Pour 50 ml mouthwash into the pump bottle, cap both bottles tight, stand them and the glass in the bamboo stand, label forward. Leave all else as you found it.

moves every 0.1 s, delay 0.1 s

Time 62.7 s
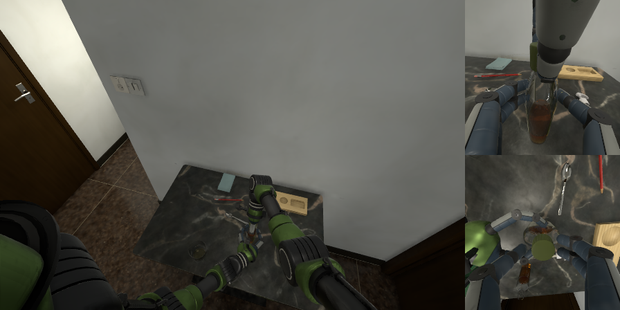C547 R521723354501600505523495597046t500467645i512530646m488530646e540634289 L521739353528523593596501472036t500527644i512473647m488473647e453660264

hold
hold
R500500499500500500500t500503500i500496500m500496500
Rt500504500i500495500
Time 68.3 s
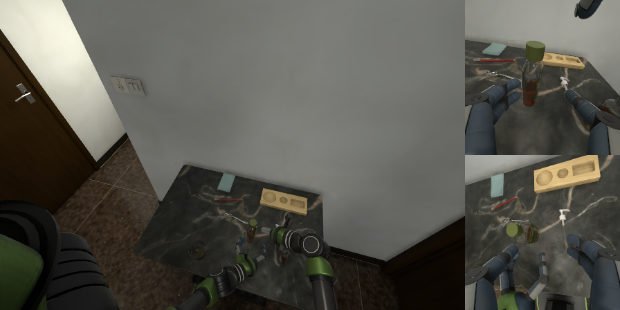C547 R541709337490584553596523482077t500453645i512546646m488546647e552660222 L520733335535541584593491465070t500544645i512457647m488457647e436659248

R531499466529482496500 L528485488477507497500
R530500466530483496500 L532486494477507498500
R531500465531483496500 L534486505477506501500
R531500462533483496500 L535487516476505505500
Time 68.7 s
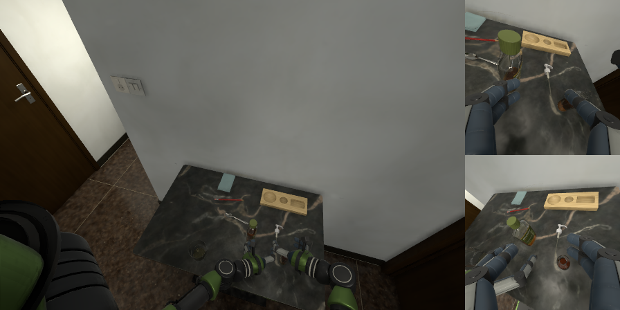C547 R552708325479562576597520511077t500453645i512546646m488546647e545658210 L530728330544560567590478462070t500544645i512457647m488457647e434659246

R532500462534483496500 L536486526475504509500
R528499465532485497500 L537485537471502514500
R524499471527488497500 L537483547467501520500
R515499481517492498500 L533480553466499524500
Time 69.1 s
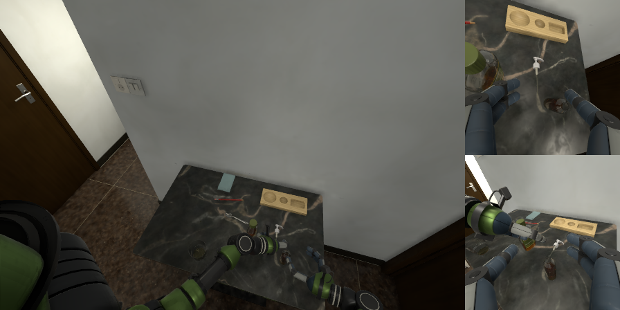C547 R562707313465530589593506535077t500453645i512546646m488546647e540658214 L544724339538582543590476464070t500544645i512457647m488457647e447660258

R508500490508496499500 L528479553467497526500
L522479547471496525500
R499500498 L517480536478497521500
L511484524485498514500
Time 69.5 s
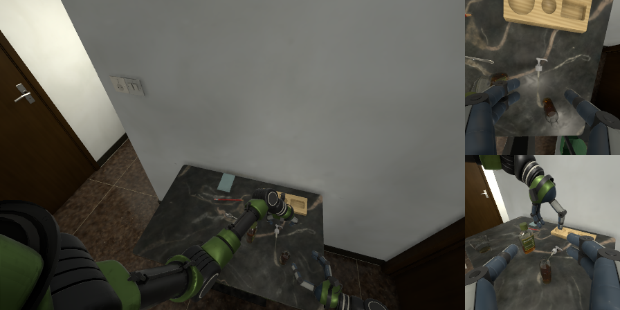C547 R564707309461521590592500540077t500453645i512546646m488546647e541659217 L552718356510599509596493473070t500544645i512457647m488457647e472651287

L505490511
L501495503497499503500
hold
hold
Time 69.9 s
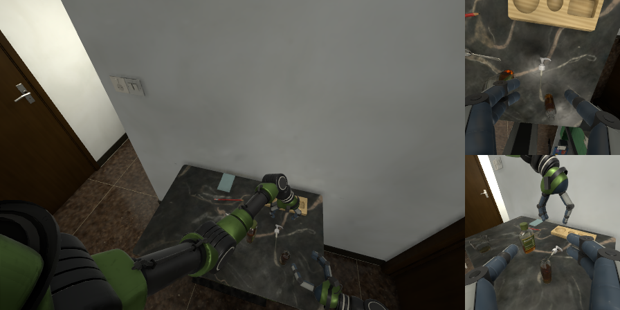C547 R564707309461521590592500540077t500453645i512546646m488546647e541659217 L555715360500600499597500475070t500544645i512457647m488457647e482641300

hold
hold
hold
R499501500
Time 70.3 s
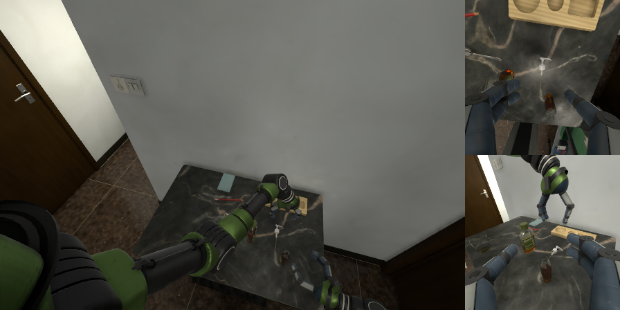C547 R564707309461521590592500540077t500453645i512546646m488546647e541659217 L555715360500600499597500475070t500544645i512457647m488457647e483641300

R498501500
hold
hold
hold
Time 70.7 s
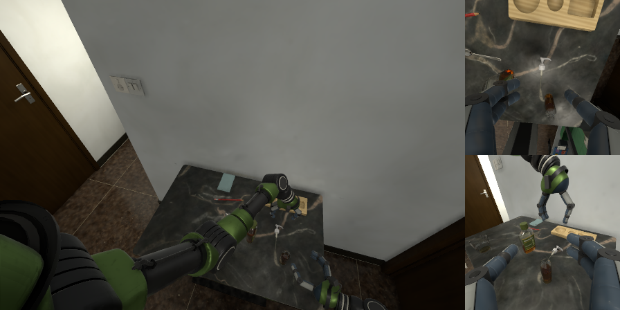C547 R564708309461521590592500540077t500453645i512546646m488546647e541659217 L555715360500600499597500475070t500544645i512457647m488457647e483641300

R499501500 L499500500
R499505500e502505501 L499504500e501504501
R499512500e502512501 L499511500e501511501
R500520499e501520501 L499520499e500519501
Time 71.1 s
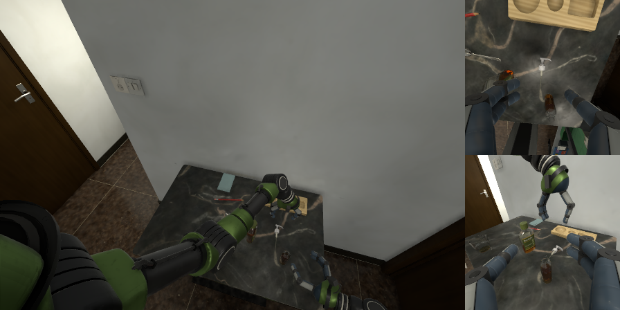C547 R564708309461521589592500540077t500453645i512546646m488546647e541659217 L555715360500600499597500475070t500544645i512457647m488457647e483640300

R500527499e502525502 L499527499e501523502
R499531499e503527502 L499532499e502524502
R499529499e502527502 L499530499e501525502
R499527499e501526501 L499526499e501525501
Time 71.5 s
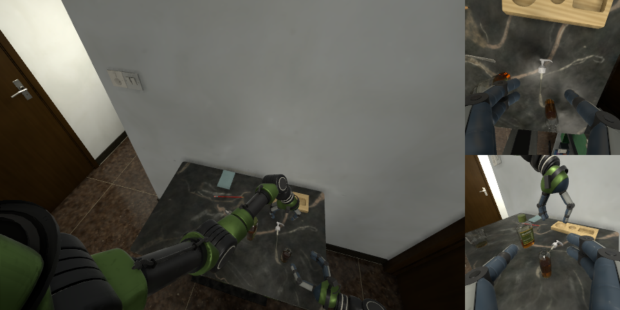C547 R564709309461521589592501540077t500453645i512546646m488546647e542658218 L555717360500600499597500475070t500544645i512457647m488457647e483639301

R499524499e501526501 L499524499e500525501
R499524499e501526501 L499524499e500525501
R499525500e501526501 L499525499e501525501
R499525500e501526501 L499525500e501525501
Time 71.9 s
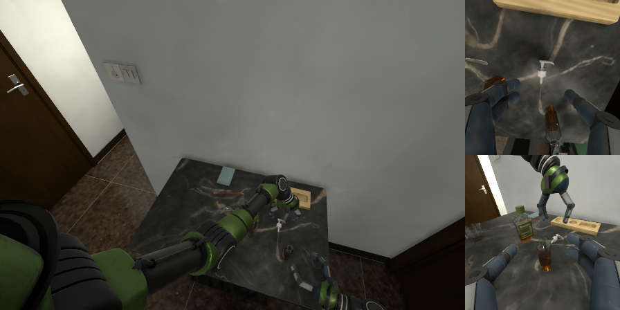C547 R564709309461521589592500540077t500453645i512546646m488546647e542658218 L555717360500600499597500475070t500544645i512457647m488457647e483639301

R499525500e501526501 L499525500e500525501
R499524499e501526500 L499524500e500525501
R499522499e500526500 L499522499e500526500
R499517499e499524499 L499516499e499526499
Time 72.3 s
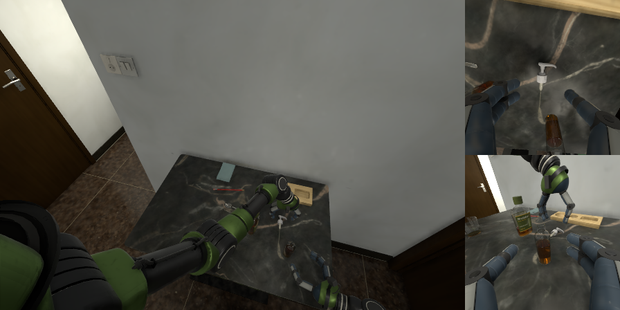C547 R564709309461521589592500540077t500453645i512546646m488546647e542658218 L555717360500600499597500475070t500544645i512457647m488457647e483639301

L499509499
hold
R499500499
hold
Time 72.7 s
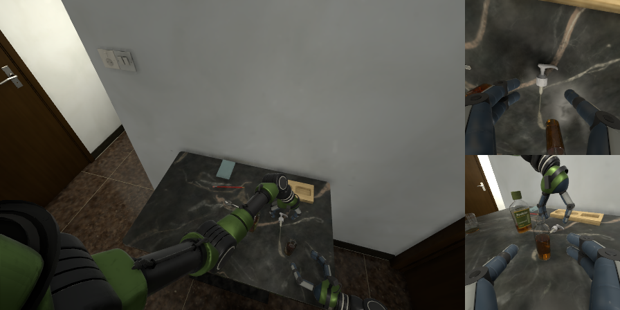C547 R564707309461521590592500540077t500453645i512546646m488546647e541659217 L555715360500600499597500475070t500544645i512457647m488457647e483641300

hold
hold
R497503505t500505500i500495500m500495500 L499507499t500495500i500505500m500505500
R494506511 L499515499
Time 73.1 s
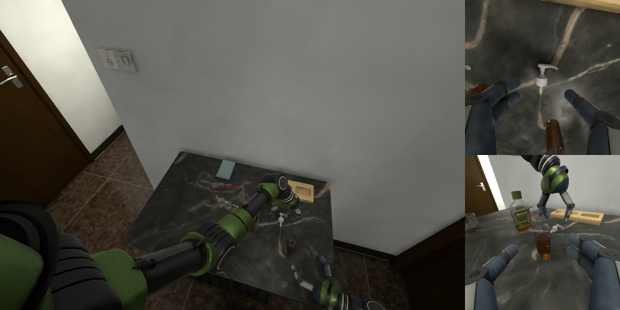C547 R564708309461521590592500540076t500453645i512546646m488546647e541659217 L555715360500600499597500475070t500544645i512457647m488457647e483641301

R489511521t500505500i500495500m500495500 L499525500501499500500t500495500i500505500m500505500
R486514527t500505500i500495500m500495500 L499529500t500495500i500505500m500505500
R485515529t500505500i500495500m500495500 L499525500t500495500i500505500m500505500
R486514527500500499500t500505500i500495500m500495500 L499516499t500495500i500505500m500505500
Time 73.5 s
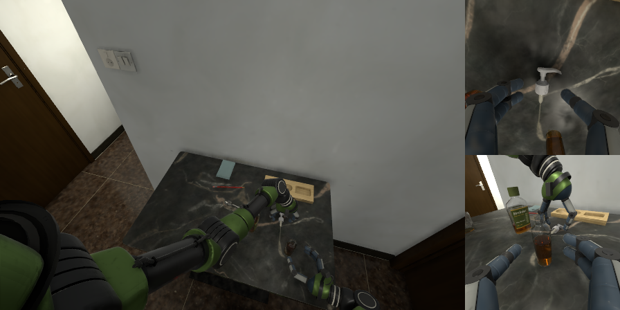C547 R560712317461521590592500540064t500459645i512540646m488540647e545660219 L555724360500600500597500476057t500537645i512463647m488463647e484639302

R489511520t500505500i500495500m500495500 L499507499t500495500i500505500m500505500
R493506512t500505500i500495500m500495500 Lt500495500i500505500m500505500
R496502505t500505500i500495500m500495500 Lt500495500i500505500m500505500
Rt500505500i500495500m500495500 Lt500495500i500505500m500505500
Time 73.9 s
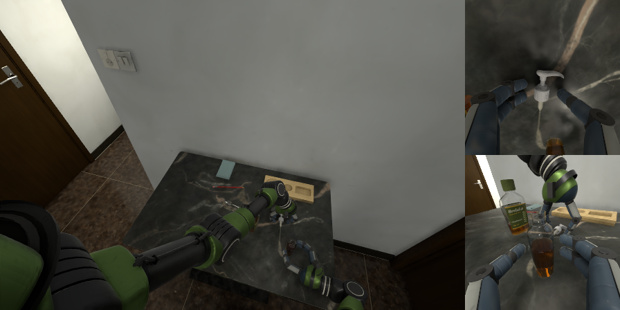C547 R557715324461521590592500540052t500465645i512534647m488534647e549660222 L555727360500600500597500476046t500531645i512469647m488469647e486637304

R499500500t500505500i500495500m500495500 Lt500495500i500505500m500505500
Rt500505500i500495500m500495500 Lt500495500i500505500m500505500
Rt500505500i500495500m500495500 Lt500495500i500505500m500505500
Rt500505500i500495500m500495500 Lt500495500i500505500m500505500
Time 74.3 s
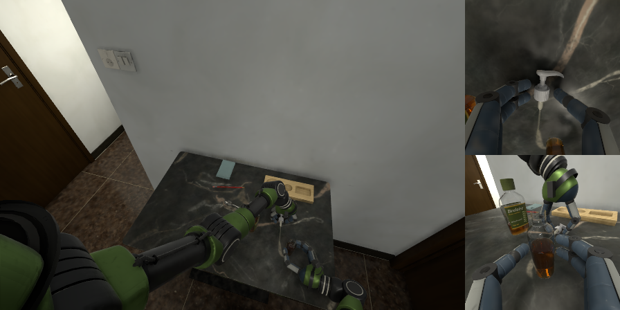C547 R557716324461521589592500540041t500471646i512528647m488529647e549660222 L555727360500600500597500476034t500525645i512475647m488475647e486637304

Rt500505500i500495500m500495500 Lt500495500i500505500m500505500
Rt500500499i500499500m500495500 Lt500495500i500505500m500505500
Rt500504499i500498499m500497499 Lt500495500i500505500m500505500
Rt500510497i500493498m500493498 Lt500495500i500505500m500505500
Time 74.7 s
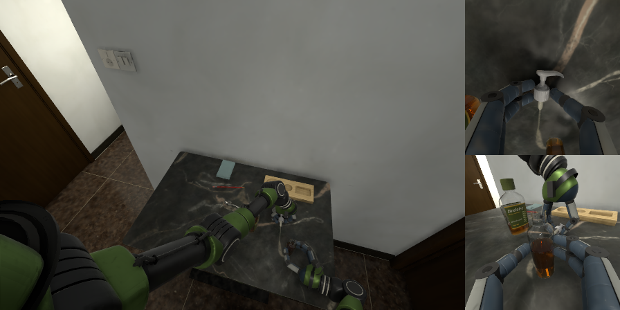C547 R557716324461521589592500540036t500473646i512526647m488525647e549660223 L555727360500600500597500476022t500519645i512480647m488480647e486637304

Rt500517495i500489497m500489497 Lt500500501i500502500m500505500
Rt500517494i500487496m500488496 Lt500496499i500503499m500503499
Rt500516495m500487496 Lt500490496i500507497m500507497
Lt500484493i500512496m500511496
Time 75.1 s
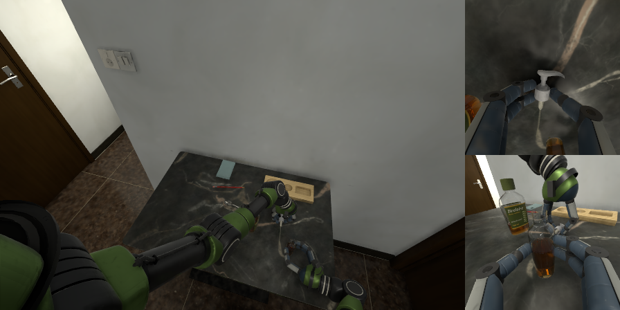C547 R557716324461521589592500540033t500475645i512525646m488525647e549660223 L555727360500600500597500476019t500519646i512482647m488482647e486637304

Lt500484493i500512496m500511496
Lt500490496i500510497m500506498
Li500511496
Lt500491497
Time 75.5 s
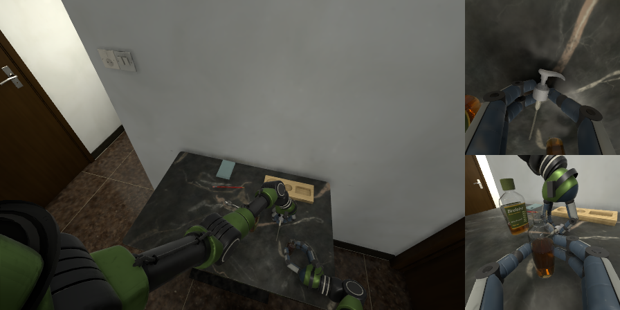C547 R557716324461521589592500540033t500475645i512525646m488525647e549660223 L555727360500600500597500476015t500515644i512482647m488485646e486637304

R499499499
hold
hold
hold
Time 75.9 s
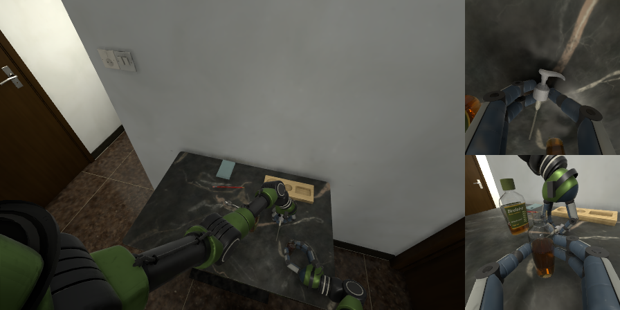C547 R557716324461521589592500540033t500475645i512525646m488525647e549660222 L555727360500600500597500476015t500516645i512482647m488485646e486637304

L499496499e501496502
Re504493505 L499492499e501492502
Re506489508 L499487499e501487502
R500500499e508485510 L499484499e501483502
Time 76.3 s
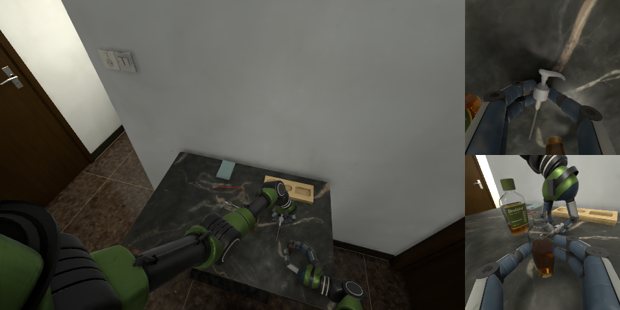C547 R557717324461521589592500540033t500475645i512525646m488525647e549660223 L555727360500600500597500476015t500516645i512482647m488485646e486638304

Re509481512 L499480499e501479502
R499500499e511478514 L499478499e501477502
Re512476516 L499475499e501474502
Re514474518 L499475499e501473502
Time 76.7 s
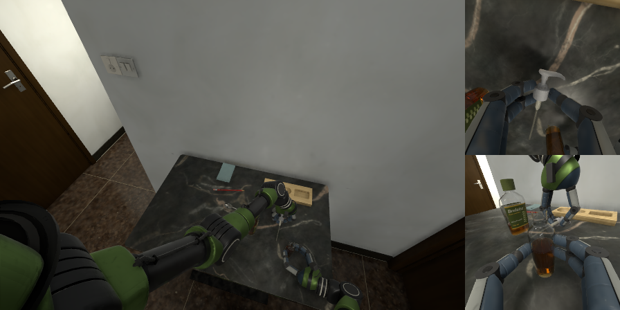C547 R557724324461521590592500540033t500475645i512525646m488525647e552661226 L555727360500600500597500476015t500516645i512482647m488485646e486638304

Re515473520 L499474499e501473502
Re516473521 L499474499e501473502
Re517474522 L499475499e501475502
Re517475523 L499477499e501477502
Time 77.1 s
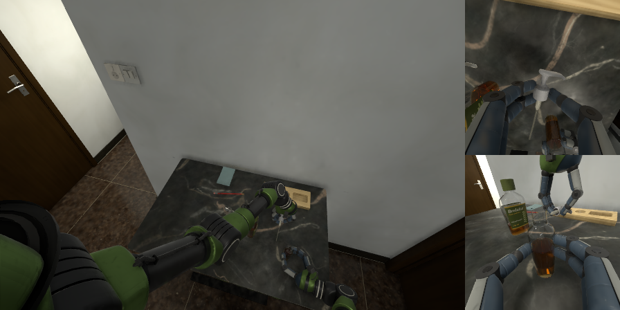C547 R557731324461521590592500540033t500475645i512525646m488525647e557660232 L555727360500600500597500476015t500516645i512482647m488485646e486637304

R499499499e517477522 L499480499e501480502
Re515480520 L499483499e501483502
Re513485516 L499487499e501487502
Le501491502
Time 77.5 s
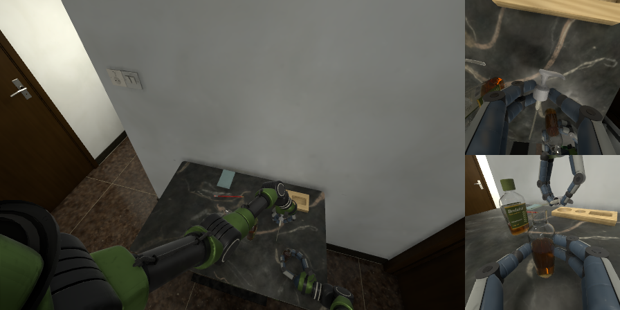C547 R557739324461521590592500540033t500475645i512525646m488525647e562659239 L555727360500600500597500476015t500516645i512482647m488485646e486638304

hold
hold
hold
L499494496503503494500
